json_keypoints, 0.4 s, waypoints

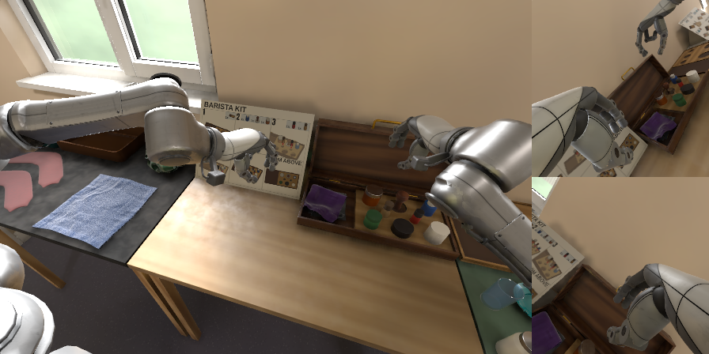R 660 -138 311, 43 12 -90, 86 24 44, 39, tips 14 23 134, 26 78 135, 7 78 135, -11 43 71. L 544 162 276, 30 -18 -94, -81 48 -34, 33, tips 15 -26 134, 26 -75 136, 7 -75 135, -11 -43 72. Base. Head 17 41. Camera 136 26 639, 71 22 -66, 29 -96 0
{"right": {"points": [608.4, -152.3, 418.8, 634.3, -145.2, 298.2, 685.0, -131.2, 324.2], "thumb": [14.1, 23.4, 134.1], "index": [25.8, 78.3, 135.3], "middle": [7.0, 78.2, 135.3], "ring": [-10.7, 43.3, 71.1]}, "left": {"points": [508.1, 183.3, 388.4, 522.2, 174.9, 266.6, 565.1, 149.2, 285.0], "thumb": [14.5, -25.9, 134.1], "index": [25.7, -75.3, 135.5], "middle": [6.8, -75.4, 135.2], "ring": [-10.7, -43.4, 71.5]}, "base": [0.0, 0.0, 0.000], "head": [0.299, 0.722]}

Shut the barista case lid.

{"right": {"points": [651.8, -152.3, 424.6, 674.4, -147.1, 303.6, 724.1, -136.2, 326.1], "thumb": [14.2, 27.0, 134.1], "index": [25.8, 77.9, 135.3], "middle": [7.0, 76.3, 135.3], "ring": [-10.7, 43.6, 70.9]}, "left": {"points": [507.6, 183.3, 389.0, 521.6, 174.9, 267.1, 564.7, 149.2, 285.6], "thumb": [14.9, -26.1, 134.1], "index": [25.6, -75.1, 135.5], "middle": [6.7, -75.0, 135.2], "ring": [-10.7, -43.5, 71.1]}, "base": [-0.1, 0.1, 0.000]}
